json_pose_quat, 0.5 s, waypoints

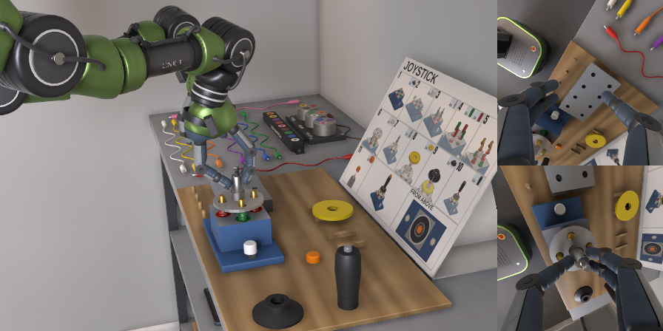R 598 132 140, 30 -4 -95, 95 -11 31, 16, tips 0 -17 144, 12 16 146, -12 16 146. L 594 371 142, -6 -3 -100, 86 50 -7, 63, tips 0 41 145, 12 -39 147, -12 -40 147. Base. Camera 395 -940 601, 19 91 -37, 97 -23 -6
{"right": {"position": [0.598, 0.132, 0.140], "rotation": [0.116, 0.738, 0.657, 0.102], "gripper": 0.016, "thumb": [0.000, -0.017, 0.144], "index": [0.012, 0.016, 0.146], "middle": [-0.012, 0.016, 0.146]}, "left": {"position": [0.594, 0.371, 0.142], "rotation": [0.017, -0.500, -0.865, 0.030], "gripper": 0.063, "thumb": [0.000, 0.041, 0.145], "index": [0.012, -0.039, 0.147], "middle": [-0.012, -0.040, 0.147]}, "base": [0.000, 0.000, 0.000]}

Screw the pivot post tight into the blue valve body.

{"right": {"position": [0.600, 0.129, 0.140], "rotation": [0.033, 0.210, 0.966, 0.146], "gripper": 0.015}, "left": {"gripper": 0.064, "index": [0.012, -0.039, 0.146], "middle": [-0.012, -0.039, 0.146]}}
